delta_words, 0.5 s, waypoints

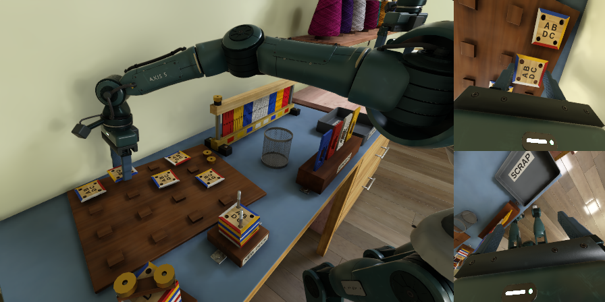R 517 137 782, 0 100 0, 96 0 29, 110. L -272 377 499, -11 99 -9, -67 -1 74, 58. Base. Camera 439, 1 53 84, 100 -2 0

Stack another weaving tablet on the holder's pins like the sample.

R right 0 L right 95 up 37 near 57 ccw 27 close 10 B500500500
